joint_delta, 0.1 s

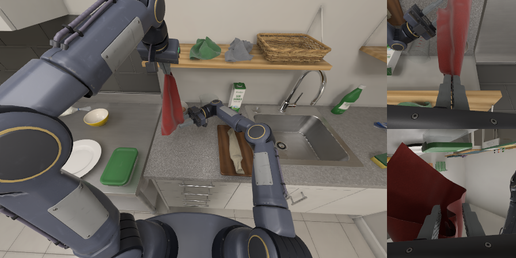R joints 2 81 36 39 28 94 -105, 546 99 185, -53 84 -5, -84 -53 0, 33. L joints -50 20 -29 62 -20 77 15, 538 125 462, 53 0 -85, 7 100 5, 2. Torso joints 591. Base. Head 3 48. Camera 53 4 693, 67 3 -74, 5 -100 0

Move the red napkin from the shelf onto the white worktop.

R502498500504500499500494 L500500500500500500500502 B500500500
